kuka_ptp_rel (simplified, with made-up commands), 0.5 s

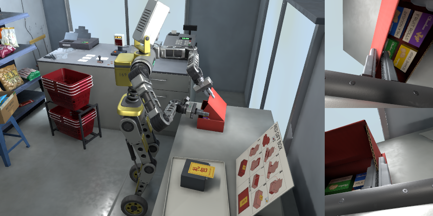R joints 40 48 -88 125 -43 -91 100, 451 -191 970, 98 -19 -9, -19 -98 -3, 2. L joints 91 3 -94 96 52 -84 -2, 481 -86 1029, 62 -8 -78, -77 12 -62, 12. Torso joints 455. Base. Camera 287 -1617 1801, -6 87 -49, 100 8 1

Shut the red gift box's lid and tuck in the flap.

R: PTP_REL {A1 -0.05, A2 0.02, A3 0.03, A4 0.03, A5 0.02, A6 0.00, A7 0.11}
R: GRIP(0.1)
L: PTP_REL {A1 0.05, A2 0.28, A3 -0.82, A4 1.31, A5 -2.43, A6 0.19, A7 1.31}
L: GRIP(6.1)
